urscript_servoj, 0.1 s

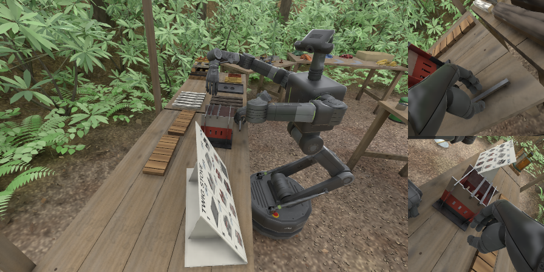R joints 113 41 -91 78 127 -77 -48, 538 -154 217, -1 0 -100, 8 100 0, 15, tips 15 32 125, 21 62 126, 5 61 125, -12 62 121, -28 64 109. L joints 95 -3 -100 116 45 -95 109, 355 -122 26, 4 -1 -100, -98 20 -4, 21, tips 15 -29 125, 24 -65 125, 7 -65 126, -10 -40 66, -21 -39 59. Torso joints 207. Base. Camera 653 953 644, -4 -83 -56, -100 3 4
servoj([1.9737, 0.7141, -1.5912, 1.3572, 2.2177, -1.3364, -0.8429]) # right
rq_move(216) # right
set_thumb([0.015, 0.032, 0.125]) # right
set_index([0.021, 0.062, 0.126]) # right
set_middle([0.005, 0.061, 0.125]) # right
set_ring([-0.012, 0.062, 0.121]) # right
set_little([-0.028, 0.064, 0.109]) # right
servoj([1.6526, -0.0486, -1.7521, 2.0159, 0.7940, -1.6521, 1.8975]) # left
rq_move(198) # left
set_thumb([0.015, -0.029, 0.125]) # left
set_index([0.024, -0.065, 0.125]) # left
set_middle([0.007, -0.065, 0.126]) # left
set_ring([-0.010, -0.040, 0.066]) # left
set_little([-0.021, -0.039, 0.059]) # left
set_torso([0.207])
set_base([0.000, 0.000, 0.0000])

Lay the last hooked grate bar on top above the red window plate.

servoj([1.9746, 0.7148, -1.5908, 1.3584, 2.2178, -1.3367, -0.8422]) # right
set_middle([0.005, 0.062, 0.125]) # right
servoj([1.6108, -0.0450, -1.7532, 2.0120, 0.7532, -1.6662, 1.8837]) # left
set_thumb([0.015, -0.028, 0.125]) # left
set_ring([-0.010, -0.040, 0.065]) # left
set_little([-0.021, -0.039, 0.060]) # left
set_base([0.000, 0.000, 0.0001])
